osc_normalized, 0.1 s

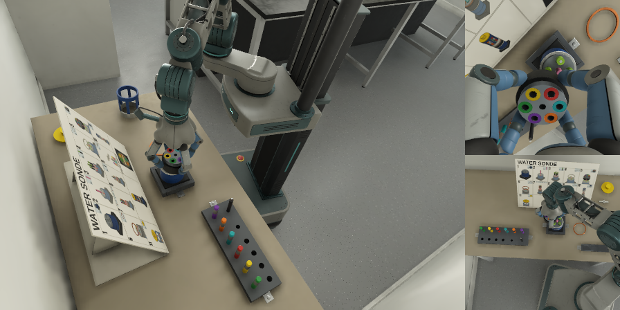R 412 278 155, 0 1 -100, -97 -23 0, 69, tips 0 -43 156, 43 0 157, 0 45 157, -45 0 157. Camera 525 795 819, -32 -57 -76, -94 31 16

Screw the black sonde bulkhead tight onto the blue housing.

[0.003, -0.058, -0.048, -0.004, -0.013, 0.016, 0.33, 0.000, 0.000, 0.000, 0.000, 0.000, 0.000, 0.000, 0.000, 0.000, 0.000, 0.000, 0.000]
